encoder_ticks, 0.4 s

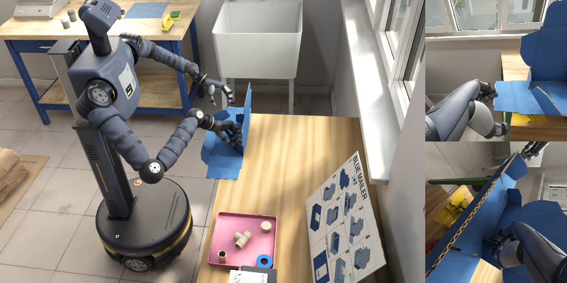R joints 46 28 -69 109 13 -69 -15, 559 -60 827, 63 -39 -67, 36 91 -20, 0, tips 18 47 121, 22 60 126, 4 55 124, -12 53 122, -28 55 109. L joints -13 60 -12 124 27 -36 75, 463 258 820, 26 -53 -81, -95 -28 -12, 61, tips 15 -9 124, 21 -85 125, 4 -86 125, -12 -85 121, -28 -88 109. Torso joints 655. Base. Camera 742 -1330 1961, -16 74 -65, 99 14 -9
2569,2371,1268,3288,2197,1264,1879,0,18,47,121,22,60,126,4,55,124,-12,53,122,-28,55,109,1895,2726,1915,3461,2355,1644,2897,61,15,-9,124,21,-85,125,4,-86,125,-12,-85,121,-28,-88,109,655,0,0,2048

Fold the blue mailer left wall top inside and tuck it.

2570,2368,1265,3278,2206,1267,1875,0,19,69,109,20,35,114,4,54,124,-12,53,122,-28,55,109,1775,2588,1979,3379,2267,1774,2937,61,15,-8,124,21,-84,125,4,-84,125,-12,-85,121,-28,-87,109,655,0,0,2048
